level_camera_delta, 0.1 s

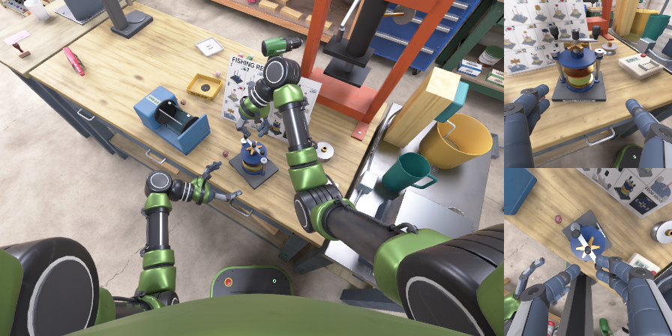R 8 645 468, 0 100 0, 98 0 21, 22, tips 0 -20 146, 12 19 147, -12 18 146. L -87 772 355, 67 47 58, 62 8 -78, 112, tips 0 65 145, 12 -64 147, -12 -64 146. Base. Camera 1802, 0 89 46, 100 0 0

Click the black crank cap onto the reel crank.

R500497500500500500501t500500500i500500500m500500500 L499498496500500500500i500500500m500500500 B500500500
